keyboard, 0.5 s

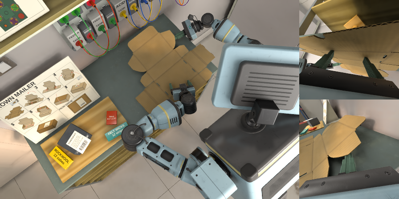R 95 1141 731, -89 38 -27, -29 1 96, 0. L 116 1147 440, -13 64 75, -99 0 -17, 90. Base. Camera 1165, -4 95 29, 100 4 0

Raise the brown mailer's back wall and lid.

R> a23 r23 s42 k1 q4 j2
